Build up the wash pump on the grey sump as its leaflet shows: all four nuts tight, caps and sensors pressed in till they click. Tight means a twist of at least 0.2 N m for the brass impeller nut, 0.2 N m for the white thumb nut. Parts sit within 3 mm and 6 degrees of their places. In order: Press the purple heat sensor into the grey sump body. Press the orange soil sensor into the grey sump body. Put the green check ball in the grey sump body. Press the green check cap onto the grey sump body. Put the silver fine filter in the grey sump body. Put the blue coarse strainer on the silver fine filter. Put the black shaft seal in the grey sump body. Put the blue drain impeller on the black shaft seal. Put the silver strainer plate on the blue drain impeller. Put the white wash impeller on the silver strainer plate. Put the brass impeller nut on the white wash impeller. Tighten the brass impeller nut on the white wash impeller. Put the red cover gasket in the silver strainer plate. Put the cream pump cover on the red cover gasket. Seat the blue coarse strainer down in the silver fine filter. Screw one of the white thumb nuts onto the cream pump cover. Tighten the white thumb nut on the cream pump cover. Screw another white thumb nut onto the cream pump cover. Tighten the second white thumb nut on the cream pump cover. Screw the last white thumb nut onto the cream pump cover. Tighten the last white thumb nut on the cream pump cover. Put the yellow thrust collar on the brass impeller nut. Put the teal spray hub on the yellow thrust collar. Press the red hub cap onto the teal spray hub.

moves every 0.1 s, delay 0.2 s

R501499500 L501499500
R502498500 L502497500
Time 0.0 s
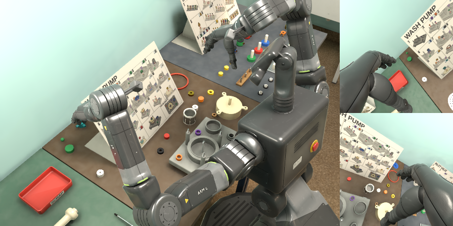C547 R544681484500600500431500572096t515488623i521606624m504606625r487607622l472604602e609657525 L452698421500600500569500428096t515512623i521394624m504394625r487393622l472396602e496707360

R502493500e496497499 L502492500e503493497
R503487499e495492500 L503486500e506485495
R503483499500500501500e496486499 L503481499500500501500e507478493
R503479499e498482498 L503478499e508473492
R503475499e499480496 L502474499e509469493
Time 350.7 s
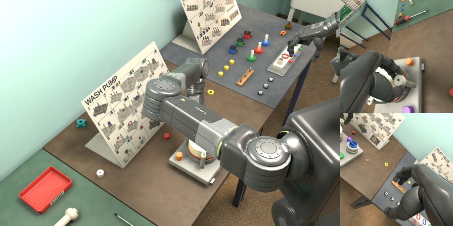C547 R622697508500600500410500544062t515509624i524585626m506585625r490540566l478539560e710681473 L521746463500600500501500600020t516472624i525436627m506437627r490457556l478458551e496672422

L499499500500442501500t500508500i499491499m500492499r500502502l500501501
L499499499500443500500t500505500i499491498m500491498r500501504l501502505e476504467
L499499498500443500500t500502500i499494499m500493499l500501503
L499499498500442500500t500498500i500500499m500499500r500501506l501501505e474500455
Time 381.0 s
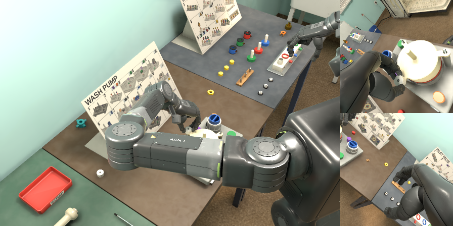C547 R622697508500600500410500544062t515509624i524585626m506585625r490540566l478539560e710681473 L521746463500600500406500467017t516470624i524438625m507439625r490460560l479460554e477675387

L500499498500508500500t500471488l500499498
Li498514495
L501499497t498472489r499499499l500499499
hold
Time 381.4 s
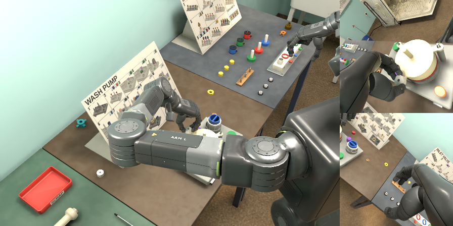C547 R622697508500600500410500544062t515509624i524585626m506585625r490540566l478539560e710681473 L521746463500600500402500479016t518470624i524437625m507439625r491459558l479459552e478676390

hold
L501499497500506500500r500499499l500499499
L501499496500512500500e503498510
L501499496499515500500
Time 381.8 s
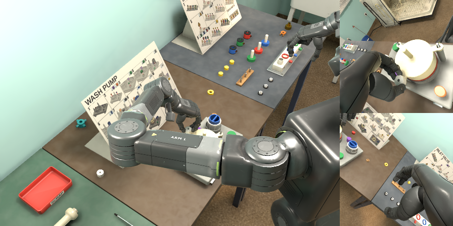C547 R622697508500600500410500544062t515509624i524585626m506585625r490540566l478539560e710681473 L521746463500600500402500481016t518470624i524437625m507439625r490459557l478459551e478676390

L500499496499515501500t496472488r500499499
L500499496500510500500
hold
Lt494472488
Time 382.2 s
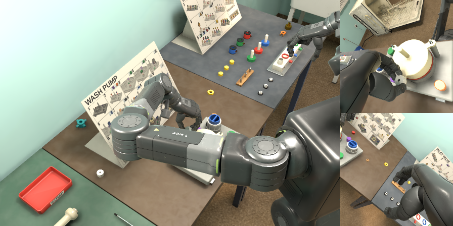C547 R622697508500600500410500544062t515509624i524585626m506585625r490540566l478539560e710681473 L521746463500600501400500498016t520470624i524437625m506440625r490458556l478458551e479676394

hold
L501499496499502501500t493472489
L500499495499507501500
L500499495499512500500
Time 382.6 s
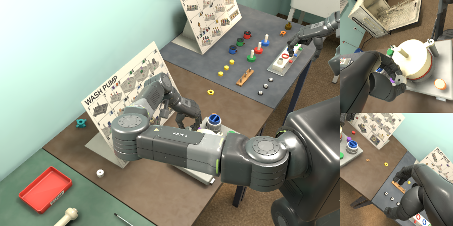C547 R622697508500600500410500544062t515509624i524585626m506585625r490540566l478539560e710681473 L521746463500600501400500499016t520469624i524437625m506440625r490457556l478458551e479676394

L500499495499515500500t492472488i498514495
L500499495499515500500
L500499495499511500500
hold
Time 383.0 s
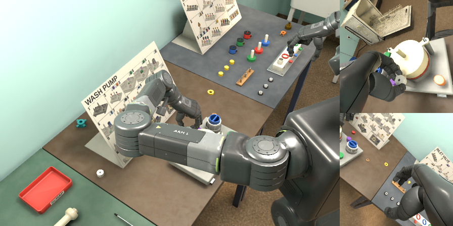C547 R622697508500600500410500544062t515509624i524585626m506585625r490540566l478539560e710681473 L521746463500600501401500516016t518470624i524437625m506440625r490457556l478458551e481676398

hold
hold
Lt493472489i498513496
hold
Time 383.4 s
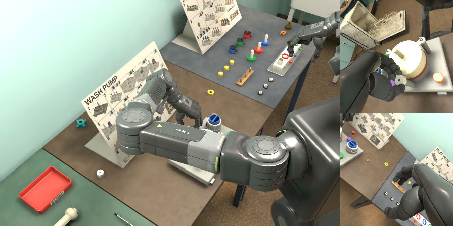C547 R622697508500600500410500544062t515509624i524585626m506585625r490540566l478539560e710681473 L521746463501600501402500519016t517469624i524437625m506440625r490457556l478458551e482677399

hold
hold
hold
Lt493472488
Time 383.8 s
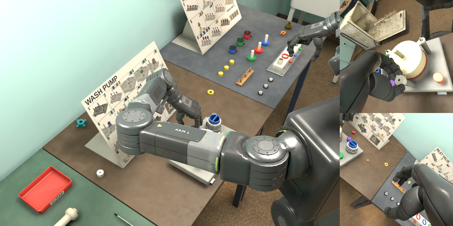C547 R622697508500600500410500544062t515509624i524585626m506585625r490540566l478539560e710681473 L521746463501600501402500519016t516470624i524437625m506440625r490457556l478458551e482677399

hold
hold
L499499495
hold
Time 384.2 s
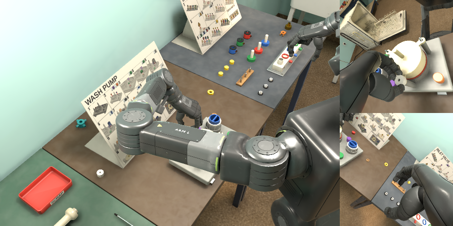C547 R622697508500600500410500544062t515509624i524585626m506585625r490540566l478539560e710681473 L521746463501600501402500519016t515469624i524437625m506440625r490457556l478458551e482677399

hold
L499499495499501501500
hold
hold
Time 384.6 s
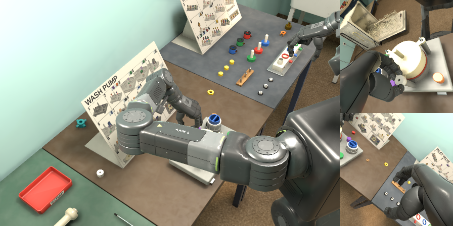C547 R622697508500600500410500544062t515509624i524585626m506585625r490540566l478539560e710681473 L521746463501600501402500519016t514469624i524437625m506440625r490457556l478458551e482677399

L499499495499506500500
L499499495499512500500
L499499495499516501500
L499499495499516501500e506496512
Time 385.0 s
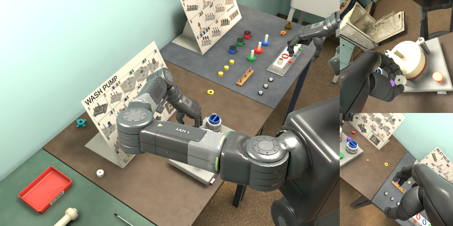C547 R622697508500600500410500544062t515509624i524585626m506585625r490540566l478539560e710681473 L521746463501600500403501526016t514469624i524437625m506440625r490457556l478458551e482677401

L499499495499511501500
Lt502475490i498514495
Lt514480492i497513495
Lt514487496i497513496m499512495
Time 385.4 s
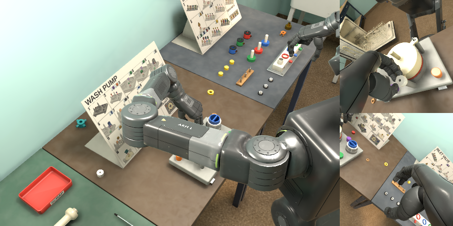C547 R623697508500600500410500544062t515509624i524585626m506585625r490540566l478539560e710681473 L522746463500600500408500540000t503453617i524440625m507445624r490457556l478458551e484676405

L494500496500500500500t512489497
L494498496t511495500i499509497m499508496r500500502l500501501
L494495496t508506504i500502499m499500499r500502506l501501503
L494490496t506515506i500497500m500494500l501503506
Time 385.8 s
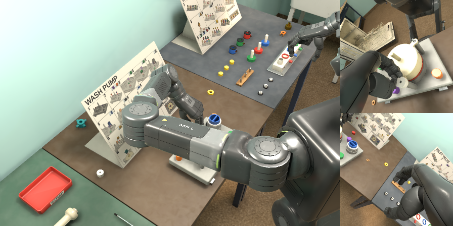C547 R622697508500600500410500544062t515509624i524585626m506585625r490540566l478539560e709681473 L522745463501600501409501540000t504451618i523441625m507444625r490457556l478458551e484676405

L494487497t507515506i500498500m500496500r500502507l500502505
L497489498t509518505i500492501m500492501l500501503
L500493499t505516502i500489501m500489501r500500504l500500502
hold
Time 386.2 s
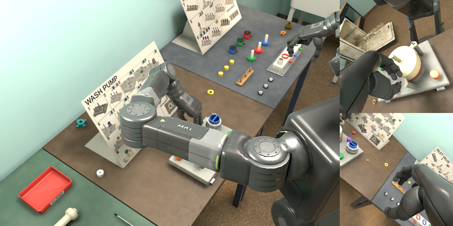C547 R622697508500600500410500543062t515509624i524585626m506585625r490540566l478539560e709681473 L520741462500600500408500540014t512467624i523438625m507438625r490460564l478461557e483674403

Lt500506500m500494500l500500502
hold
hold
L500500499500485500500l501500501
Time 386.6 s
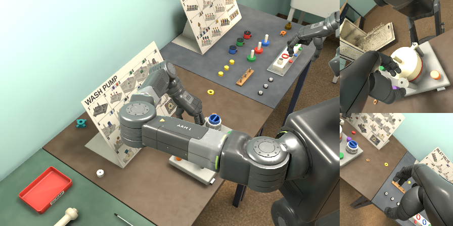C547 R622697508500600500410500544062t515509624i524585626m506585625r490540566l478539560e710681473 L521741462500600500408500540035t515478625i523429626m507428626r490460566l478461559e483674404

L500500500500469500500
L499500499500460500500e486497469
L499500499501460500500
L500500499501460500500
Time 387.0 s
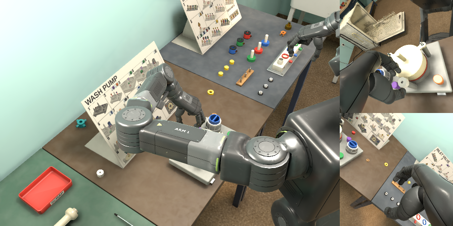C547 R622697508500600500410500544062t515509624i524585626m506585625r490540566l478539560e710681473 L521741463500600499400500507035t515478625i523429626m507428626r490460566l479461560e480674396

L500500500501463499500
L501504500501476499500
L500508499
L501510499500499500500e501502503
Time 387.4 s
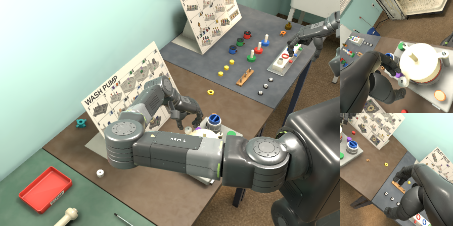C547 R622697508500600500410500544062t515509624i524585626m506585625r490540566l478539560e710681473 L520742463500600500409500460035t515478625i523429626m507428626r490460566l479461560e476673385

L500509499t500496500i500504500m500504500e501500504
L500505499t500494500i500507500m500506500
L500502499t500494500m500506500
Lt500494500i500507500m500506500
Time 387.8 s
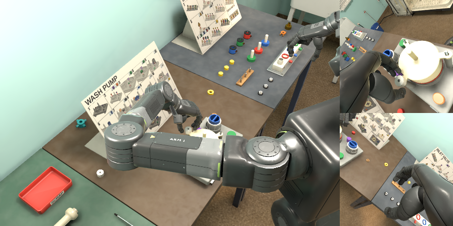C547 R622697508500600500410500544062t515509624i524585626m506585625r490540566l478539560e710681473 L520746463500600500409500459028t515475625i523432626m507431626r490460566l479461560e476673386

Lt500495500i500507500m500506500
Lt500499499i500502499m500506499
Lt500497499i500504499m500502499
Lt501486496i499509497m499505497r500500499l500500499
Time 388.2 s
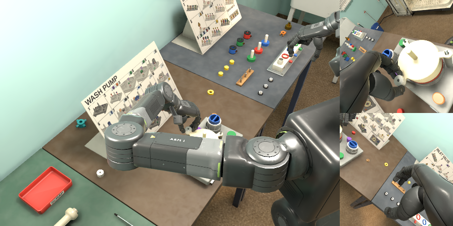C547 R622697508500600500410500544062t515509624i524585626m506585625r490540566l478539560e710681473 L521746463500600500409500459020t515472625i524437626m507438626r490460566l479461560e476674386

Lt502475492i498514496m499509496r500500497l500500497
Li498513496
Lm500509496r500500497l501500497
L500498499500501500500i498514495m500510496r500500497l501499498
L500498498500506500500r500500497l501499498
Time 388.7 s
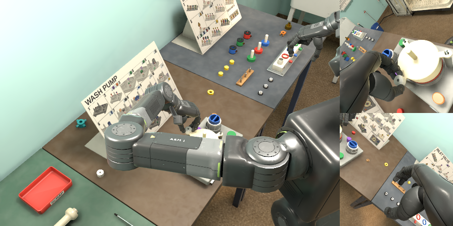C547 R622697508500600500410500544062t515509624i524585626m506585625r490540566l478539560e710681473 L521746463500600500409500459017t515470624i524438626m506438625r490460563l479461557e476674386

L501498498500511500500t503475491i497515495m499511495r500500497l500500498
L501498498500514500500t503472489i496516494m499512494r500500497l500500498
L501498498500514500500t503470488i496517494m499513494l500500498
L500498498500510500500t502470488r500499497l500499498
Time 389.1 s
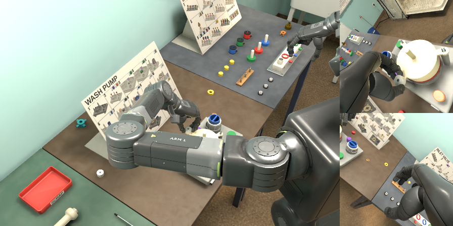C547 R622697508500600500410500544062t515509624i524585626m506585625r490540566l478539560e710681473 L521746463500600500405500470016t516470624i524438626m506439625r490460560l479460554e477675388

Lt501470488
Lt500471488i497519493l500499499
Lr499499499l500499499
L501499498500501500500
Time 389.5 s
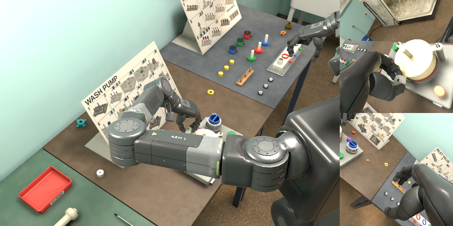C547 R622697508500600500410500544062t515509624i524585626m506585625r490540566l478539560e710681473 L520746463500600500402500479016t517469624i523437626m505439625r491459557l479459552e478675390

L501499497500506501500
L501499497500511501500t499471488r500498499
L501499497500514500500
L500499496499514500500
L500499496499510500500
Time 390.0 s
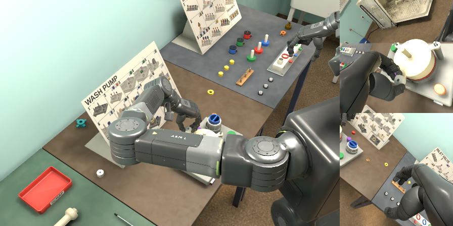C547 R622697508500600500410500544062t515509624i524585626m506585625r490540566l478539560e710681473 L520746463500600501401500488016t517469624i523437626m505440625r490457556l478458551e479676392

Lt496471488m501510495
hold
hold
L500499495499507500500t494471488
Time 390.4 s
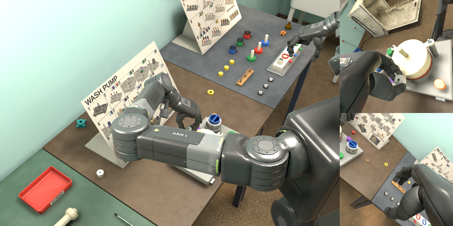C547 R622697508500600500410500544062t515509624i524585626m506585625r490540566l478539560e710681473 L521746463500600500400500498015t519469624i523437626m505440625r490457556l478458551e479676394

L500499495499513500500
L500499495499516501500e505497513
L500499495500515501500t492471488
L499499494499511500500
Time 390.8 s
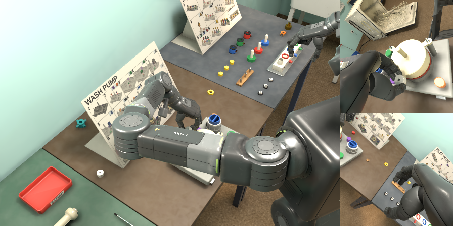C547 R622697508500600500410500544062t515509624i524585626m506585625r490540566l478539560e710681473 L521746463500600500400500508015t519469624i523437626m505441625r490457556l478458551e481676397

L499499494499505500500t490471487m501508496
hold
hold
L499499495t496479493i499515495m500506497
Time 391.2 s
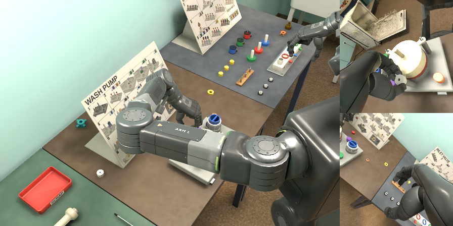C547 R622697508500600500410500544062t515509624i524585626m506585625r490540566l478539560e710681473 L521746464500600501402500518015t520469624i523436626m505441625r490457556l478458551e481676399

L500498496t497492498i500505499m500502499
L500493497t500501500i500499500m500499500
L498487496t499501500m500498500
L493479495500497500500t500501500i499498500m500498500
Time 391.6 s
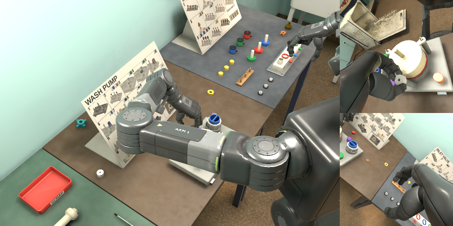C547 R622697508500600500410500544062t515509624i524585626m506585625r490540566l478539560e710681473 L521745463500600500402500519018t520470625i523436627m505440625r490457556l478458551e482676399

L484475494500491500500t500500499i499500500m500501499
L470477490500482500500t499503500i500497500m500497500r500501502l500501501
L458481485500474500500t497508500i501493499m501491500r500504503l501503503e486489460
L451485482500470500500t497511500i501489499m501486500r500501505l500502505e487489454
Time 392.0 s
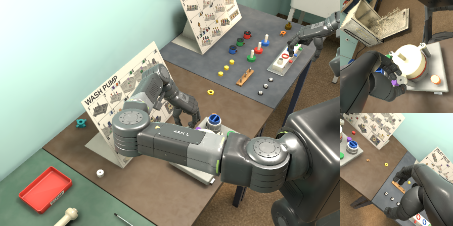C547 R622697508500600500410500544062t515509624i524585626m506585625r490540566l478539560e710682473 L514737461500600500400500507020t519471624i522434627m505438625r490457556l478459551e478672392

L450486481500469500500t497509500i501492499r500501503e490490453
L450486481500469500500r500499505l500500502e493492455
L450485481500468500500m500498501l501500502
L451486482500468500500t499500500r500499503
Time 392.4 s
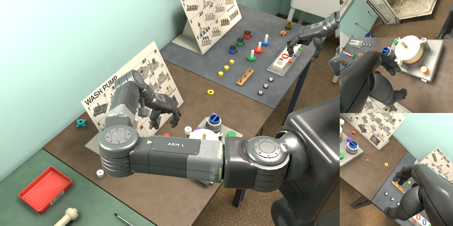C547 R622697508500600500410500544062t515509624i524585626m506585625r490540566l478539560e710681473 L494731454500600500407500464043t516482624i524424625m506425625r490459561l478461556e474668373

L450486482500469500500r500500502l500500502
L450486482500469501500l500500502
L451486482500469501500
L451486482500468500500r500501501
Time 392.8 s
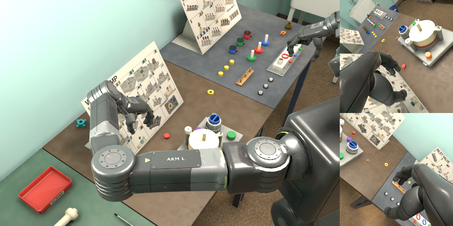C547 R622697508500600500410500544062t515509624i524585626m506585625r490540566l478539560e710681473 L474726447500600500431500428043t515482624i524424625m506424626r490459565l478461558e474667358

L450487482501468500500l500500501
L451493483500469501500
L453502483500470501500
L462520487500471500500
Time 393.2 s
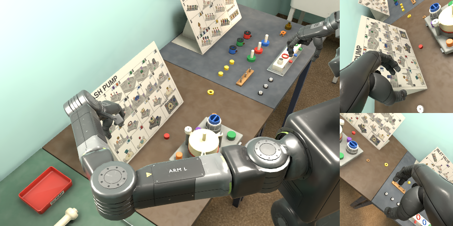C547 R622697508500600500410500544062t515509624i524585626m506585625r490540566l478539560e710681473 L453721439500600500470500405043t515482624i524424625m506424626r490460566l478461559e476666348

L473537490500475500500
L487549495500485501500
L495553498500494501500e497505509
L501553500
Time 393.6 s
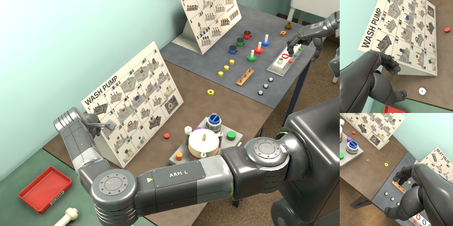C547 R622697508500600500410500544062t515509624i524585626m506585625r490540566l478539560e710681473 L441734435501600500503500400043t515482624i524424625m506424626r490460566l478461560e476667346

L501549501
L502546499
L501537500
L501530500
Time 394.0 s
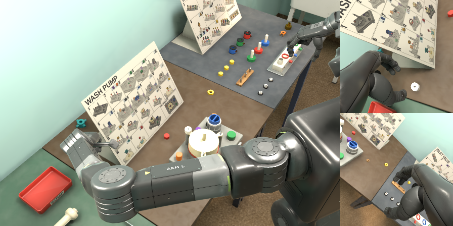C547 R622697508500600500410500544062t515509624i524585626m506585625r490540566l478539560e710681473 L441755435500600500504500400043t515482624i524424625m506424626r490460566l478461560e475671352

L501522500
L501512499
hold
hold
